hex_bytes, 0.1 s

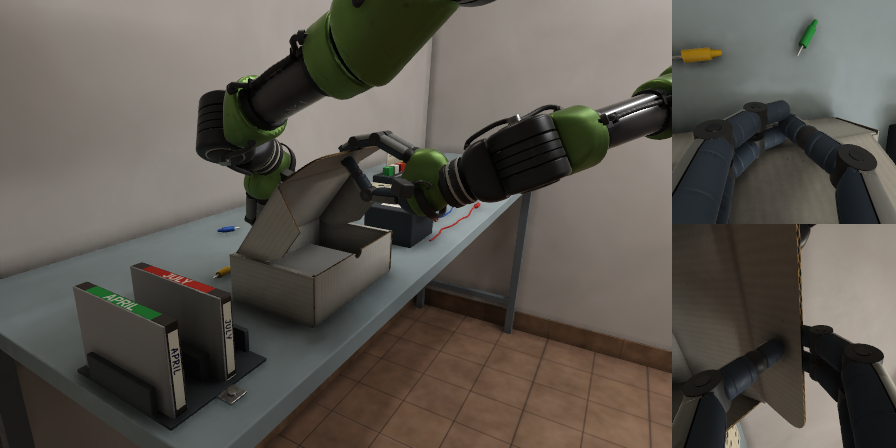R 25 100 634, -82 -20 53, 16 -98 -12, 1, tips 0 -8 144, 12 10 147, -12 10 147. L -104 233 720, -3 90 43, 59 -33 74, 0, tips 0 4 145, 12 -4 146, -12 -5 146. Camera 315, 0 30 95, 100 -1 0

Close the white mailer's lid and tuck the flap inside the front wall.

8017D07CD7067FB80FFFA800800800800800800800800800800800800800800800FFF800800800800800800800800800
